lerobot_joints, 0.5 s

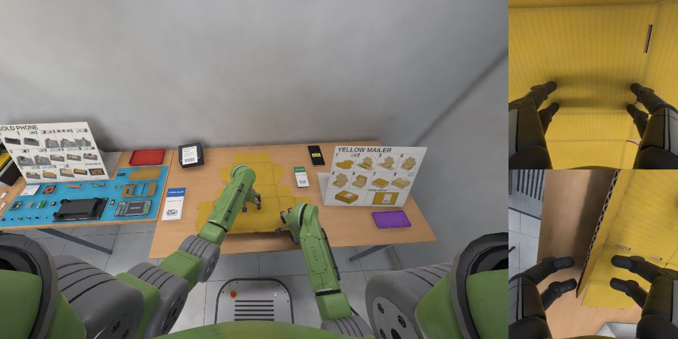R joints -7 -35 37 90 149 98 134, 371 -164 28, 18 1 -98, 90 40 16, 47, tips 18 -32 131, 18 32 131, -18 32 131, -18 -32 131. L joints -21 9 15 66 35 -109 -34, 487 40 16, 1 0 -100, 0 100 0, 108, tips 19 62 147, 18 -62 147, -18 -63 146, -18 63 146. Torso joints 802. Base. Head 0 55. Camera 100 -1 859, 57 0 -82, 0 -100 0
{"right_j1.pos": -7.4, "right_j2.pos": -35.3, "right_j3.pos": 37.1, "right_j4.pos": 89.5, "right_j5.pos": 149.5, "right_j6.pos": 97.6, "right_j7.pos": 134.1, "right_grip.pos": 37, "right_thumb_x.pos": 18.5, "right_thumb_y.pos": -31.7, "right_thumb_z.pos": 130.9, "right_index_x.pos": 18.4, "right_index_y.pos": 31.6, "right_index_z.pos": 130.8, "right_middle_x.pos": -18.4, "right_middle_y.pos": 31.6, "right_middle_z.pos": 130.8, "right_ring_x.pos": -18.4, "right_ring_y.pos": -32.0, "right_ring_z.pos": 130.9, "left_j1.pos": -21.0, "left_j2.pos": 9.5, "left_j3.pos": 14.7, "left_j4.pos": 65.6, "left_j5.pos": 35.0, "left_j6.pos": -108.5, "left_j7.pos": -34.0, "left_grip.pos": 86, "left_thumb_x.pos": 18.7, "left_thumb_y.pos": 62.4, "left_thumb_z.pos": 146.7, "left_index_x.pos": 18.4, "left_index_y.pos": -61.8, "left_index_z.pos": 146.5, "left_middle_x.pos": -18.4, "left_middle_y.pos": -62.7, "left_middle_z.pos": 146.3, "left_ring_x.pos": -18.4, "left_ring_y.pos": 62.8, "left_ring_z.pos": 146.2, "t1.pos": 802.3, "forward.pos": 0.0, "left.pos": 0.0, "turn_left.pos": 0.0, "pan.pos": 0.0, "tilt.pos": 55.0}

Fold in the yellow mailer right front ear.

{"right_j1.pos": -9.7, "right_j2.pos": -29.1, "right_j3.pos": 40.5, "right_j4.pos": 83.3, "right_j5.pos": 147.3, "right_j6.pos": 102.4, "right_j7.pos": 110.0, "right_grip.pos": 37, "right_thumb_x.pos": 18.5, "right_thumb_y.pos": -31.7, "right_thumb_z.pos": 130.9, "right_index_x.pos": 18.4, "right_index_y.pos": 30.9, "right_index_z.pos": 130.6, "right_middle_x.pos": -18.4, "right_middle_y.pos": 31.8, "right_middle_z.pos": 130.9, "right_ring_x.pos": -18.4, "right_ring_y.pos": -31.6, "right_ring_z.pos": 131.4, "left_j1.pos": -20.9, "left_j2.pos": 10.0, "left_j3.pos": 13.3, "left_j4.pos": 64.3, "left_j5.pos": 33.9, "left_j6.pos": -106.3, "left_j7.pos": -35.5, "left_grip.pos": 74, "left_thumb_x.pos": 17.9, "left_thumb_y.pos": 61.5, "left_thumb_z.pos": 146.9, "left_index_x.pos": 18.4, "left_index_y.pos": -47.8, "left_index_z.pos": 149.4, "left_middle_x.pos": -18.4, "left_middle_y.pos": -63.0, "left_middle_z.pos": 146.0, "left_ring_x.pos": -18.4, "left_ring_y.pos": 47.8, "left_ring_z.pos": 149.0, "t1.pos": 801.3, "forward.pos": 0.0, "left.pos": 0.0, "turn_left.pos": 0.0, "pan.pos": 0.0, "tilt.pos": 55.0}
